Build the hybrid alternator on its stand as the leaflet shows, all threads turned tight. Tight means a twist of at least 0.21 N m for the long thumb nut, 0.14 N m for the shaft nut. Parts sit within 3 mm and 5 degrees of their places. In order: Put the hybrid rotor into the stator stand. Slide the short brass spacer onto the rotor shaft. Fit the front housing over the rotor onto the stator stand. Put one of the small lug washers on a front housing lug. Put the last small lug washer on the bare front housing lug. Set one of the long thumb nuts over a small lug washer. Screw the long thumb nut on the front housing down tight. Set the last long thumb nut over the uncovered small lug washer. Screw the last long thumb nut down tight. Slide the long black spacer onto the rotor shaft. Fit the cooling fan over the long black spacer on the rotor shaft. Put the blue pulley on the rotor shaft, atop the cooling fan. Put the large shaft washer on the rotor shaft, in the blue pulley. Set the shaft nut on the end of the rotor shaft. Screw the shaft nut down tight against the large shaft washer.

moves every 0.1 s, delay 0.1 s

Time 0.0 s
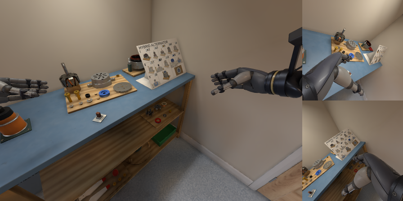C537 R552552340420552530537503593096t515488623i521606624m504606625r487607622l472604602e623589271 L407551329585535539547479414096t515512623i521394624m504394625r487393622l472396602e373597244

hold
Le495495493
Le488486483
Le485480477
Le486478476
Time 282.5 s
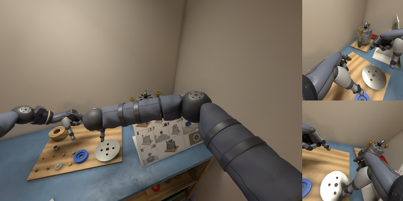C537 R445617343481598505514498599069t516488623i516601625m506544574r490540566l479539560e530559317 L411620346556581481469500405071t515512623i515395624m506456574r490460566l478461560e366565256

R496499498 L498500498
R497500499 L498500499500499500500
R498500499 L499500499
R499500499500499500500 L499500498
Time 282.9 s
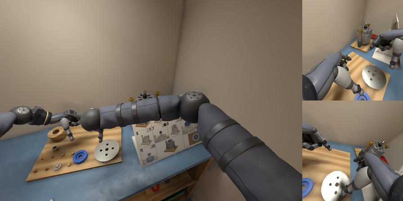C537 R443617342482598504513498599069t516488623i516601625m506544574r490540566l479539560e529559317 L410620345556581482469500405071t515512623i515395624m506456574r490460566l478461560e366565255

hold
hold
hold
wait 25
R503505497501501503500t499505501i499499500e505512501 L504504499t500498501i500502501
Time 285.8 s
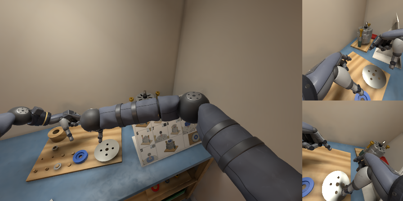C537 R443617342482598504512498599069t516488623i516601625m506544574r490540566l479539560e529559317 L410620345556581482469500405071t515512623i515395624m506456574r490460566l478461560e366565254

R506511493501503507500t500508502i500497501e512526502 L509510497t500495501i500504501
R510519489502505511500t500504501i499500500e521536502 L515516495
R513524488503506513500t500505501i500499500e523539500 L518521494t500495501i500503501
R513525487503506515500t500499500i500502499e524532499 L519521494t499501500i499501500
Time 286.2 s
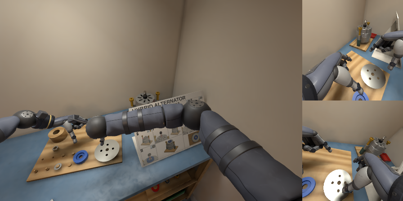C537 R445622339473596507517498599062t515494625i515598626m506544574r490540566l479539560e534569317 L413624344556581482469500405066t515509624i515399625m506456574r490460566l478461560e366566254

R512526486503507515500 L519522494500501500500
R512526485502507515500 L518522493
R511524486502506514500 L517520494t500498500i500497499
R509518490502504510500 L513515496501500500500
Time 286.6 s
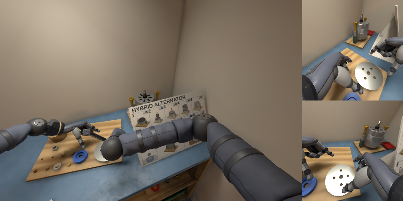C537 R449633334453587514527499596064t515493625i515600625m506544574r490540566l479539560e544582316 L422634341556581481468500405064t515509624i515404626m506456574r490460566l478461560e367570255

R506512494502503506500 L509509497
R502505497501501503500 L504504498
R500502498
R500500500
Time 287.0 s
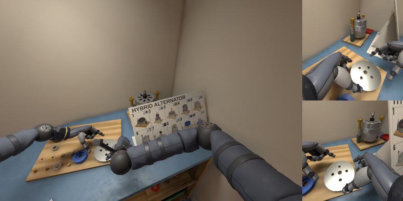C537 R452638331444581519532500595064t515493625i515600625m506544574r490540566l479539560e548589314 L426638340556581482468500405062t515506624i515403626m506456574r490460566l478461560e367572256

hold
hold
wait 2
R501500499 L501499501
hold
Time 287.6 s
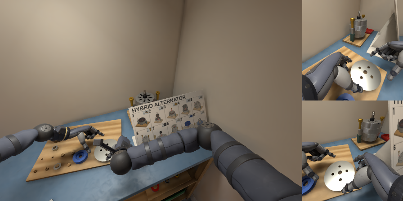C537 R452638331444581519531500595064t515493625i515600625m506544574r490540566l479539560e548589314 L426638340556581482468500405062t515506624i515403626m506456574r490460566l478461560e367572256

hold
hold
R500508500 L500508499
R500515500500501500500 L500515500
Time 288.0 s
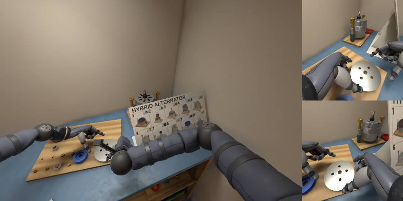C537 R452639331444581519531500595064t515493625i515600625m506544574r490540566l479539560e549589314 L426638340556581482468501405062t515506624i515403626m506456574r490460566l478461560e367572256

R500517500 L500517500499500500500
R500516500e501516492 L500516500
R500514500e502516492 L500515500
R500513499 L500512500
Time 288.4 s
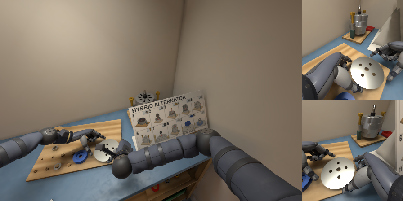C537 R452646331444581519532500595064t515493625i515600625m506544574r490540566l479539560e549595311 L426646340556581481468500405062t515506624i515403626m506456574r490460566l478461560e369575257

R500508500 L500507500
R500502500
hold
hold
Rt500503500i500495500 Lt500495500i500499499
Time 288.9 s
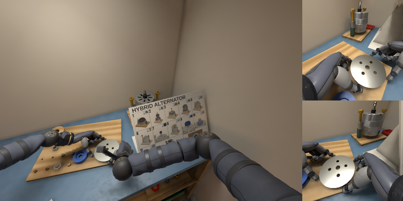C537 R452649331444581519532500595064t515493625i515600625m506544574r490540566l479539560e549597310 L426649340556581481468500405062t515506624i515403626m506456574r490460566l478461560e370577258

Rt500511500i500489500 Lt500489500i500506499
Ri500495500 Lt500494500i500506499
Rt500508499i500495500 Lt500495500
Rt499499500 Li500496500
Rt500502501i500493501m500500498r500501498l500501498 Lt500494501i500498502m500500498r500500498l501500497
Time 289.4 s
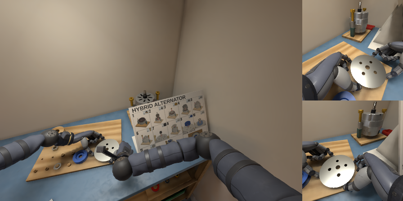C537 R452649331444581519532500595051t515502624i515592625m506544574r490540566l479539560e549597310 L426649340556581481468500405051t515499624i515409626m506456574r490460566l478461560e370577258

Rm500500497r500500497l501500497 Lm500500497r500500497
Rt500505500i501493500m500500497 Lt500492500i500505500m500500497
Rm500500497r500500497l501500498 Lm500500497r500500497l500500497
Rm500500497r500500497l500500498 Lm500500497r500500497
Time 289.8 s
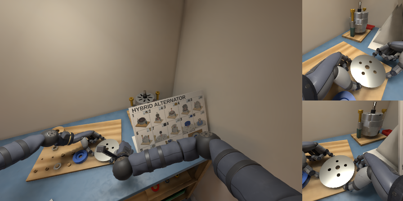C537 R452649331444581519532500595049t515502625i515588626m506544572r490540563l479539557e549597310 L426649340556581481468500405050t515497625i515406627m506456571r490460563l479461557e369577258

Rt500505500i500495500m500500497 Lm500500497
Rt500502500i500498500r500501499l500501499 Lt501494500i501503500m500500497r500499498l500499498
Rm501500500l500501500 L502500500
R499500501t499500500i499500500m500500502r500501502l500500502 Lt501494500i501503500
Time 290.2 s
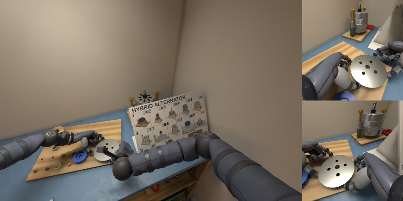C537 R452649331444581519532500595045t516504625i515584625m506544568r490540561l479539555e549597310 L426649340556581481468500405046t514493624i515409626m506456568r490460560l478461555e370577258

Rm500500503r500500503 L503500499t501494500i500504500r500499499
Rm500500503l500499503 L503500499
R499501500i501500500m500500503r500500502 Lt501496500
Lm500500501r500500501
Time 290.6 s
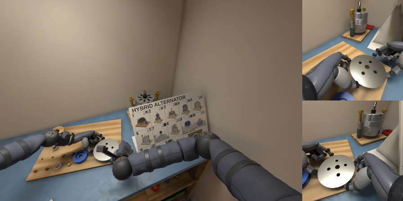C537 R452649331444581519532500595045t515504625i514584625m506544571r490541563l479539557e549597310 L426649340556581481468500405040t515489624i515412626m506456566r490458559l478460554e369577258

Lt500498500i500501500m500500502l501500501
Lt500499500m500500503r500501502l501500502
R499500500 Li500499499r500501503
R499497500500500500500 L500497500t501500500m500500503l500500502
R499494500 L500494500r500500502l500501502
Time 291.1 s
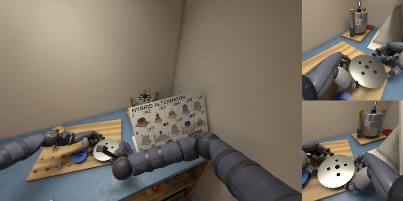C537 R452649331444581519532500595046t514504625i515585625m506544573r490541564l478539558e548597310 L427648340556581481468500405039t514488624i515412626m506456569r490459561l479460555e369577258

R500492500 L501492500t501499500i500501500r500500502e498491500
R500492500 L501492500t501505500m500500501l500500502e499492502
R500494500 L500494500m500500501e499497499
R500498500 Lr500500501
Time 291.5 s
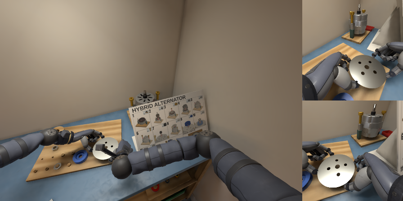C537 R452646331444581519532500595046t514504625i515585625m506544573r490541564l478539558e549596311 L427646340556581481468500405040t514489624i515412625m506456571r490459564l479461557e369575258

Lt501502500m500500501
L500500500
R500499500 L500499500
R499494500 L499495500
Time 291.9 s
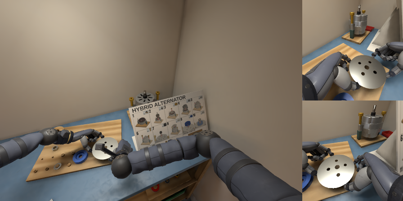C537 R452645331444581519532500595046t514504625i515585625m506544573r490541564l478539558e549596311 L427645340556581481468500405044t515494624i515413625m506456572r490459565l478460558e369575258

R496489500r500500501 L497489500
R494485500e494491504 L495484501t500494500
R494481501 L494481501t500498500
R493475502 L492476501t500501500
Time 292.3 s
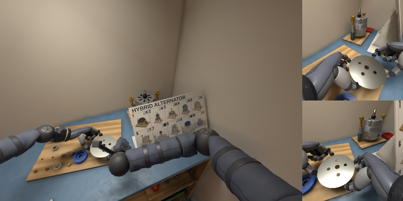C537 R450640331444581519532500595046t514504625i515585625m506544573r491541565l478539558e547594312 L425640340556581481468500405042t514492624i515412625m506456572r490459565l478460558e368573257

R491471502 L491471502t501496500
R491468502500500499500e490483506 L491468502
R491467503e490480507 L491467502
R491466504i500503500e492482506 L492466504
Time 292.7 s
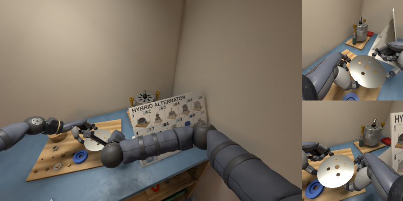C537 R446627332445581519532500595046t514504625i515585625m506544573r491541565l478539558e544589314 L421627341556581481468500405040t515489624i515412625m506456572r490459565l478460558e366568254

R493466505500499500500e493483505 L493467504500500499500
R494466506e495482505 L494466505500499499500
R496466507500498500500i500497500e498481505 L495466506500498500500
R497466509500497500500t501502500i500495500r500500499 L497467507500498500500
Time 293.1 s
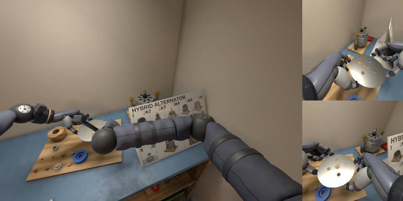C537 R443612334445581518531500595047t514504625i515588625m506544573r491541565l478539558e541580316 L418612343557580482470500405039t515488624i515412625m506456572r490459565l478460558e365563252

R499467511501497500500t501504500i501493500m500500498r500500498l501500499 L498467507500498500500t500506500
R501468513501497500500t501503500i501496500 L501468509500497500500e501488504
R504469515500497500500t501502500e503490502 L503469512500496500500t500498500e502487506
R508471517500496500500t501501500i500499500e512482505 L507471513500496499500t501495500e503489510
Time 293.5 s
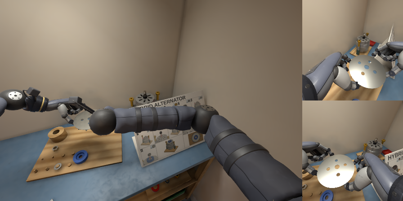C537 R442598339444581516526499596044t515505624i515584625m506544571r491541563l479539558e541573318 L417598347557580485474500403043t514493624i514412625m506456572r490459565l478460558e365559253

R511474520500496500500e514481505 L510473515500496499500
R514475523500496500500m500500501e516486503 L513476518500496500500
R516480523500495500500r499500501e519490502 L516480519501496500500
R519485525501495500500t500501500e523491502 L519485520501495500500
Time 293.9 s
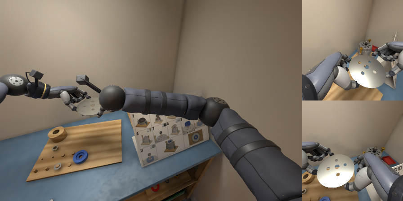C537 R447587349444582512520500598044t515505624i515584625m506544571r491541563l479539557e547567320 L422587354559580488480500402039t515488624i515412625m506456572r490459565l478460558e367554258

R522489526501495500500m500500501l500500501 L520490520500495500500
R523492526500495500500 L522492521500495500500
R523495526500495500500t501500500 L523495521500495500500
R523498526500495500500 L523498520500495500500
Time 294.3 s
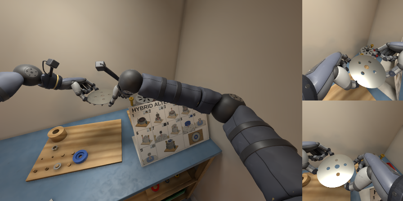C537 R457581360443582508513499599044t515505624i515584625m506544572r490541564l479539558e558563320 L430582364560580493487501401039t515488624i515412625m506456572r490459565l478460558e372550266

R523500526500495500500 L523500520501495500500
R524502526500496500500 L523502520501495500500
R524503525501496500500 L523504520500494499500e516492519
R523505525501495500500 L523505520500495499500
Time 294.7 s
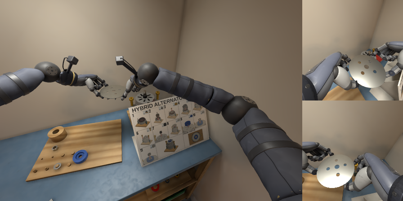C537 R467582372443582504505499600045t515504624i515584625m506544572r490541564l479539558e566564319 L441582373560580498495501400039t515488624i514412625m506456572r490459565l478460558e378549275

R523506525500495500500r500500501 L524506520501495500500
R523507525500496500500 L524508520501495500500
R523507525501496500500e510499498 L523507521500496500500
R523508525501496499500t500501500e508499498 L523508521500496500500
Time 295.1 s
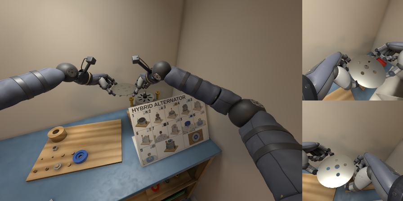C537 R477585383443582500498499600045t515504624i515584625m506544572r490541565l479539558e572566318 L451585383561579502502501400038t515488624i514412625m506456572r490459565l478460558e385547284

R523508524500496499500 L524510520501496500500
R523510524500497500500 L524510520501496500500
R523510524501498500500 L523510520500496500500
R522510523500498500500 L522510521
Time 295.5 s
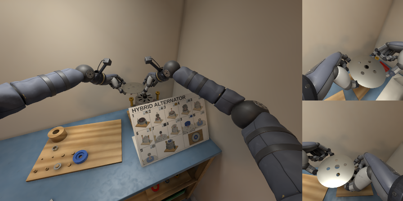C537 R487589394443582497492498600045t515504624i515584625m506544572r490541565l479539559e575567317 L461590392561579506508502400038t515488624i514412625m506456572r490459565l478460558e396548292

R521510522500498500500 L522511520500498500500
R519509519 L519510518501498500500
R516508516501499500500 L516507515
R511506512 L512505511
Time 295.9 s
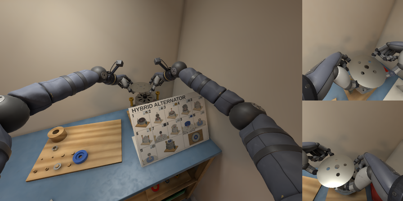C537 R496593404443582496490498599045t515504624i515584625m506544572r490541565l479539559e574569317 L470594401561579508510502401038t515488624i515412625m506456572r490459565l478460558e408551299

R508504508 L508504508
R506502506 L506504506
R505502505 L505502505
R503502503 L504501503
